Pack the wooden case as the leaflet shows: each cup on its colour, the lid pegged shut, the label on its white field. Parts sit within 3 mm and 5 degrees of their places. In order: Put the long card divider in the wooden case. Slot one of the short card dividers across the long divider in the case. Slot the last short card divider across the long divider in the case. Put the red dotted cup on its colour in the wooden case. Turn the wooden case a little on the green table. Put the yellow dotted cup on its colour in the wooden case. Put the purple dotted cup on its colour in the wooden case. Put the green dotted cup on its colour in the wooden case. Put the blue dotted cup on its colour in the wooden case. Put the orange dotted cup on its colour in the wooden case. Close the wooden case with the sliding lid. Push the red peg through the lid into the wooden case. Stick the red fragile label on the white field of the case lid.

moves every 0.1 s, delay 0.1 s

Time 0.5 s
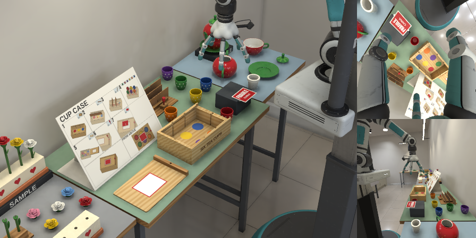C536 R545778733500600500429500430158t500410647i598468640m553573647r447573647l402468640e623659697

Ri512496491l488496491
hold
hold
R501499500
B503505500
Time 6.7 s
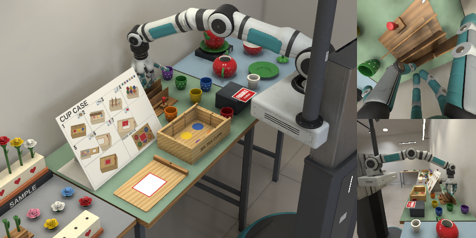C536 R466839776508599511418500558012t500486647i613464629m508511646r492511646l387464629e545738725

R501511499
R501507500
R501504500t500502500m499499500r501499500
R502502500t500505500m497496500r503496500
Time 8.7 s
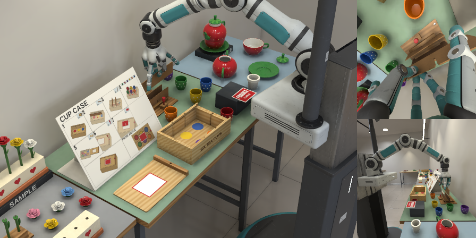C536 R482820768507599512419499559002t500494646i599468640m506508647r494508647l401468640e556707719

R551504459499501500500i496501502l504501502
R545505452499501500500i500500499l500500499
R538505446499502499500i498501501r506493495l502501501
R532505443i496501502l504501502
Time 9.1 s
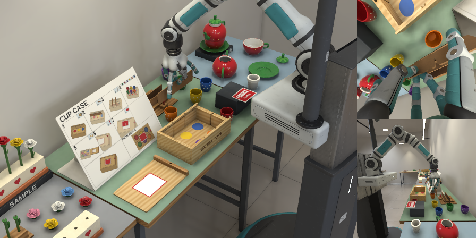C536 R503821752507599511420499560002t500494646i594469643m506508647r494508647l406469643e566691711

R526505441
R522505439500501500500
R518504437
R515504441i498501501l502501501
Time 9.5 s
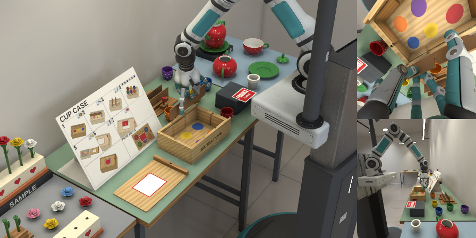C536 R514824727508599512421499561002t500494646i591470645m506508647r494508647l409470645e571683700

R511503454499501499500
R507502470
R503500486
hold
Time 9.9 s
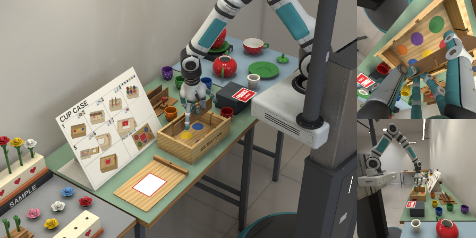C536 R519826707509599512422500562002t500494646i589471645m506508647r494508647l411471645e573681691

R501499500
hold
R501500500500500501500
R501502500500500502500
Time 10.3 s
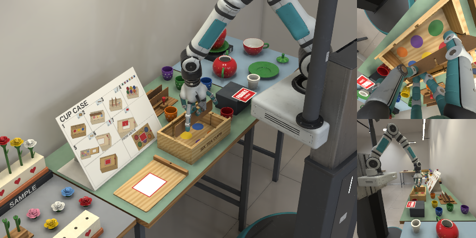C536 R519826705509599511422500562002t500494646i589471645m506508647r494508647l411471645e573681691

R502503499500500502500
R502504499
R501505500500500501500
R501505500
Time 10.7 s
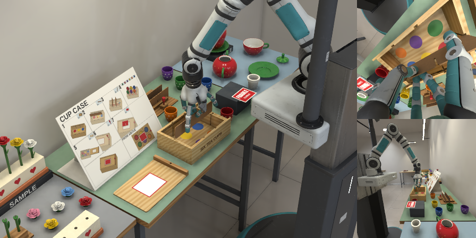C536 R519827705507599511422499562002t500494646i589471645m506508647r494508647l411471645e572681691

R501505500
R501506500
R501507500
R502508500
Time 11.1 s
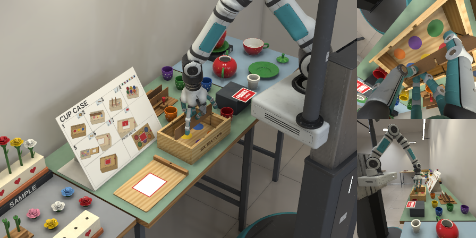C536 R519830705507599511422498562002t500494646i589471645m506508647r494508647l411471645e570683691

R502507500
hold
R501500500
hold
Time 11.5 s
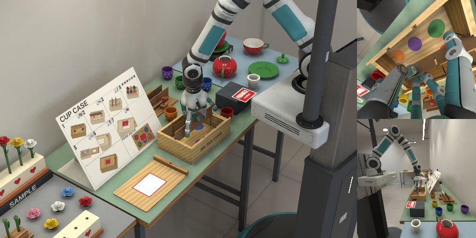C536 R519833705506599511422498562002t500494646i589471645m506508647r494508647l411471645e568684691

hold
R501503500
R501508500
R501511500
R501511500
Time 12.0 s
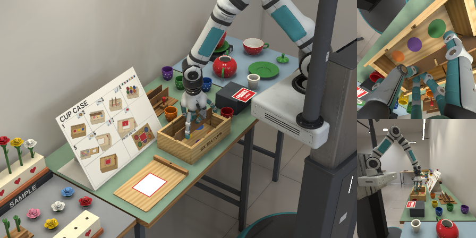C536 R519835705507599511422498562002t500494646i589471645m506508647r494508647l411471645e567685691

R502512500
R501512500
R501512500
R502511500
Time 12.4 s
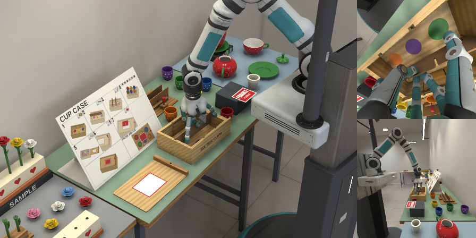C536 R518841705507599511422498563002t500494646i589471645m506508647r494508647l411471645e563688692

R502509500
R501506500t500506497m495495496r505495496
R501503500t500502499m498498499r502498499
R501502500t500499500m500501500r499500500
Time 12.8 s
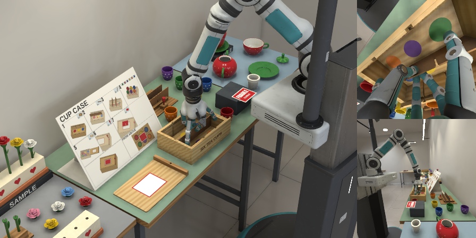C536 R519845705506599511422498562002t500494646i589471645m506508647r494508647l411471645e560691692

Rr499500500
Rm501500499r499500499
Rt500499499m501501499r500501499
Rt500497500m502502500r499502500
Rt500496500m502503500r498503500
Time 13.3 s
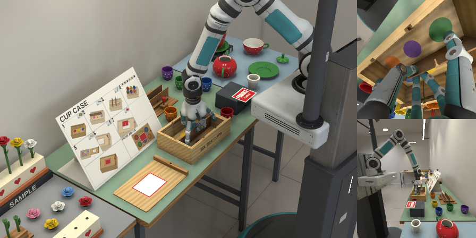C536 R518845705506599511422498562006t500492645i589471645m508510647r492510647l411471645e560692692

R501498500t500496500i503499499m501502500l497499499
R501496500t500497501i513496492r500501500l487496492
R502492500i516495490l484495490
R502487500i516495489m499499500l484495489
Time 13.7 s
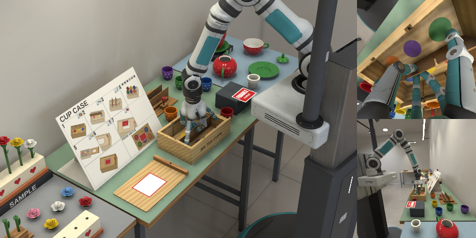C536 R518844705506599511422498562013t500487646i596469642m509512647r491512647l404469642e560691692

R502481500i512496491r501499499l488496491
R501475500i508497493l492497493
R501478500i505498495l495498495
R501488500i503499497l497499497
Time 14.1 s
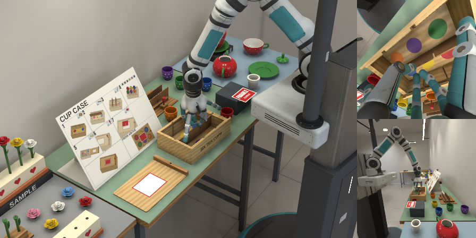C536 R519836705506599511422498562011t500487647i610464631m508511647r492511647l390464631e565687692

hold
hold
hold
hold
R495496514500499501500
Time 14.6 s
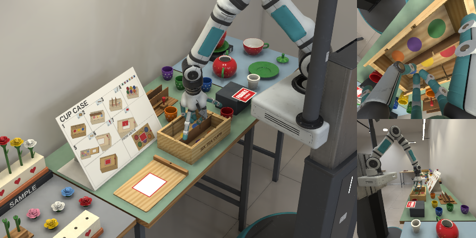C536 R519835705506599511422498562011t500487647i612463629m508511647r492511646l388463629e567685691

R487493529499499501500
R481493542498499501500
R477496549498499501500
R476499553498499502500
